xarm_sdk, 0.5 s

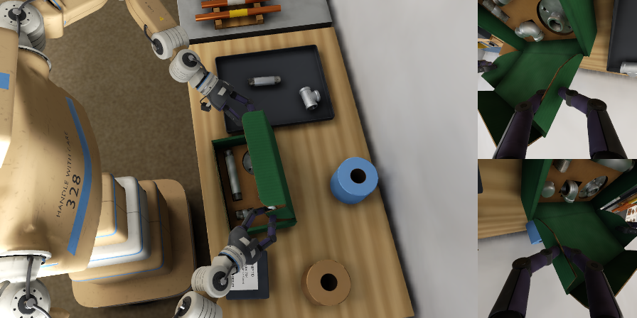R 515 -138 161, 69 58 -43, -45 81 38, 0, tips 0 -4 144, 0 11 147. L 519 124 164, 70 -58 -42, 45 81 -37, 0, tips 0 9 144, 0 -6 147. Base. Camera 393 -334 1181, 6 33 -94, 99 -15 1
right.set_servo_cartesian([515.5, -137.8, 160.5, 138.6, 55.4, 173.2])
right.set_gripper_position(0)
right.move_thumb(0.0, -3.8, 144.1)
right.move_index(0.0, 10.6, 146.7)
left.set_servo_cartesian([518.7, 123.8, 164.4, -138.7, 56.3, -172.9])
left.set_gripper_position(0)
left.move_thumb(0.0, 8.8, 144.2)
left.move_index(0.0, -6.1, 146.7)
base.move(0.0, 0.0, 0.0)

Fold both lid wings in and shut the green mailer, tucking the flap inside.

right.set_servo_cartesian([481.2, -135.2, 107.0, 134.5, 60.4, 168.2])
right.move_thumb(0.0, 8.4, 138.4)
right.move_index(0.0, -12.7, 134.1)
left.set_servo_cartesian([481.6, 115.1, 106.7, -134.5, 60.1, -168.8])
left.move_thumb(0.0, -6.6, 137.2)
left.move_index(0.0, 16.4, 133.7)
